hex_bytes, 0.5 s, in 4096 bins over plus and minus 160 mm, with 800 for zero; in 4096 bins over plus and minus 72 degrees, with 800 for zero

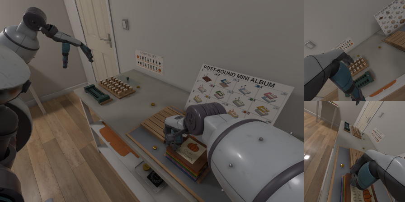R 73 479 410, -1 100 2, -33 -2 95, 14, tips 21 41 153, 34 74 155, 9 75 154. L -423 270 823, 0 100 0, -76 0 -65, 119, tips 21 14 152, 30 -130 154, 6 -130 154. Base. Camera 1353, -2 55 83, 100 3 0

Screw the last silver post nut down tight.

8188038048007F0BA8FFF800800800800800800800800800800800800800800800000800800800800800800800800800800800800
